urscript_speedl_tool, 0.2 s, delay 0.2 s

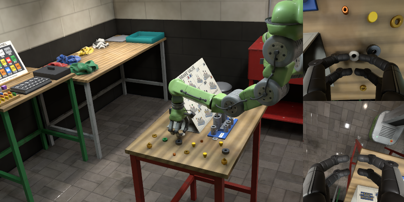R 618 755 1830, 0 100 0, -23 0 -97, 16, tips 19 -16 131, 18 16 131, -18 16 131, -18 -17 131. L 67 854 1467, 0 100 1, -57 0 -82, 19, tips 18 18 131, 18 -16 131, -18 -9 128, -18 10 128. Base. Camera 882, -4 41 91, 100 9 0

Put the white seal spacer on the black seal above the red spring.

speedl(in_tool([-0.003, -0.001, 0.001, 0.00, 0.00, 0.00]), a=5) # right
rq_move(223) # right
set_thumb([0.000, 0.000, 0.000]) # right
set_index([0.000, 0.000, 0.000]) # right
set_middle([0.000, 0.000, 0.000]) # right
set_ring([0.000, 0.000, 0.000]) # right
speedl(in_tool([0.160, -0.062, -0.091, -0.02, 0.00, -0.09]), a=5) # left
rq_move(248) # left
set_thumb([0.000, 0.000, 0.000]) # left
set_index([0.000, 0.000, 0.000]) # left
set_middle([0.000, 0.000, 0.000]) # left
set_ring([0.000, 0.000, 0.000]) # left
set_base([0.000, 0.000, 0.00])
